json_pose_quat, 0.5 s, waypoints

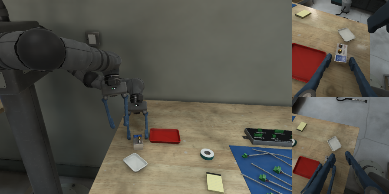R 506 -242 134, 14 -48 -87, -96 -27 0, 35. L 579 -178 24, 1 -71 -71, -100 -1 0, 62. Camera 573 -866 528, 6 91 -41, 100 -6 0
{"right": {"position": [0.506, -0.242, 0.134], "rotation": [0.157, 0.770, -0.583, 0.207], "gripper": 0.035}, "left": {"position": [0.579, -0.178, 0.024], "rotation": [0.269, 0.658, -0.648, 0.272], "gripper": 0.062}}

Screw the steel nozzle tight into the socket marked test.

{"left": {"position": [0.579, -0.165, 0.073]}}
